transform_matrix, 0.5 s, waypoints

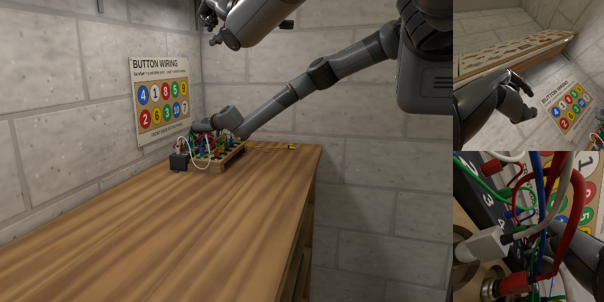R 810 -260 924, 40 -53 -75, 91 14 38, 0, tips 10 38 107, 25 56 111, 6 45 63, -14 43 56. L 536 125 1294, 71 -41 -57, -49 29 -82, 12, tips 17 -27 123, 25 -66 125, 6 -43 74, -13 -40 66. Base. Camera 152 840 1226, 42 -87 -27, -90 -43 -2
right matrix: 0.093 0.914 0.395 0.810 0.838 0.142 -0.527 -0.260 -0.538 0.381 -0.752 0.924; gripper: 0.000; thumb: 0.010 0.038 0.107; index: 0.025 0.056 0.111; middle: 0.006 0.045 0.063; ring: -0.014 0.043 0.056
left matrix: -0.501 -0.489 0.714 0.536 -0.866 0.289 -0.409 0.125 -0.006 -0.823 -0.568 1.294; gripper: 0.012; thumb: 0.017 -0.027 0.123; index: 0.025 -0.066 0.125; middle: 0.006 -0.043 0.074; ring: -0.013 -0.040 0.066
base: 0.000 0.000 0.000

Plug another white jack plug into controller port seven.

right matrix: 0.073 0.923 0.379 0.809 0.843 0.145 -0.517 -0.254 -0.532 0.357 -0.767 0.925; gripper: 0.001; thumb: 0.019 0.051 0.100; index: 0.024 0.039 0.100
left matrix: -0.501 -0.491 0.713 0.538 -0.865 0.289 -0.409 0.125 -0.005 -0.822 -0.570 1.293; thumb: 0.015 -0.026 0.123; middle: 0.006 -0.043 0.075
